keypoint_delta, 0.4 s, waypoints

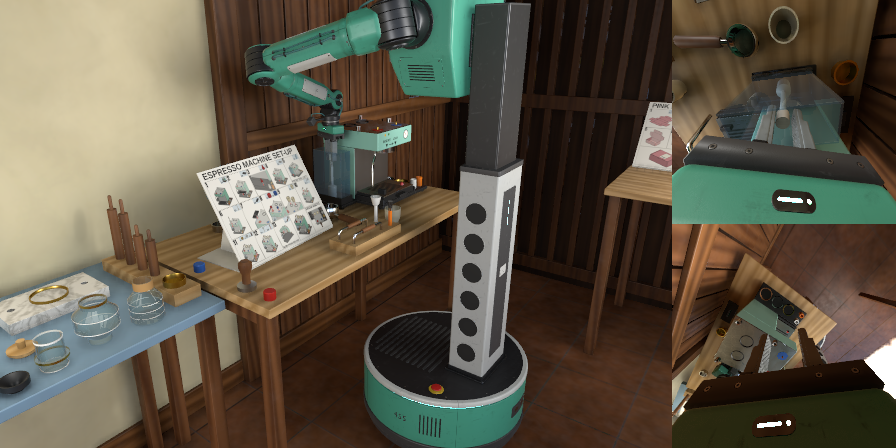R 240 121 2167, 0 100 0, 99 0 10, 40. L -28 445 1876, 0 100 0, -54 0 84, 23. Base. Camera 628, -1 35 94, 100 2 0

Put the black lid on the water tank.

R500500500500500501500501501 L500500501496499505503499492 B501500500
